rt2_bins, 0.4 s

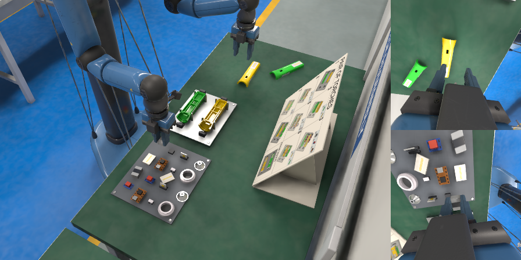R 432 -273 64, 0 0 -100, -99 -11 0, 23. L 455 223 101, 0 0 -100, -100 -9 0, 46. Base. Camera 943 -802 940, -38 54 -75, 83 56 -2

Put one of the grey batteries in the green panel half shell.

0 122 181 143 128 128 127 215 128 128 128 128 128 128 131 128 128 128
